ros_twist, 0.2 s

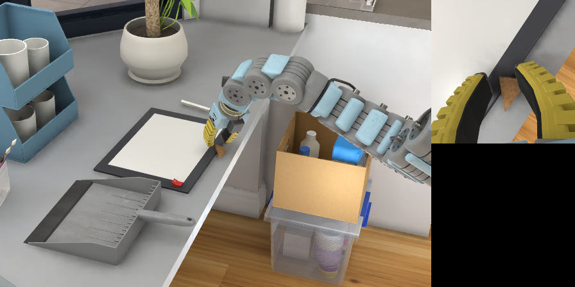R 693 -285 863, 34 -27 -90, -70 -71 -5, 29. Camera 238 1184 1826, 25 -81 -54, -95 -31 2

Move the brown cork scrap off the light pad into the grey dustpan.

twist: {linear: {x: 0.002, y: 0.000, z: 0.022}, angular: {x: 0.09, y: -0.09, z: -0.62}}
gripper: {position: 0.039}
